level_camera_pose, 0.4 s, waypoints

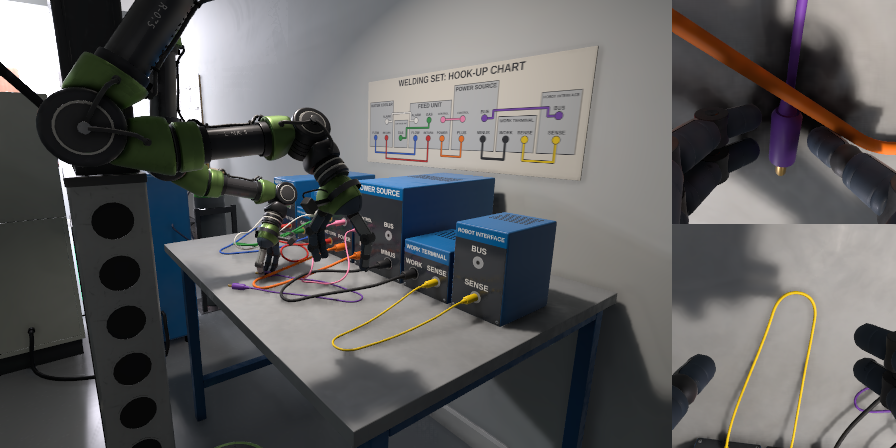R 9 229 714, 4 100 5, -78 0 62, 85, tips 0 -51 145, 12 50 146, -12 50 147. L -215 412 1151, -14 99 7, -28 3 -96, 28, tips 0 23 145, 12 -22 146, -12 -22 147. Base. Camera 1230, 0 22 97, 100 0 0
R502557429504600505422500562085t500500500i500500500m500500500 L446603538486599507472503404028t500500500i500500500m500500500 B500500500

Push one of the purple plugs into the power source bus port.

Rm500499500 L447603538486599507472503404022t500497500i500503500m500504500
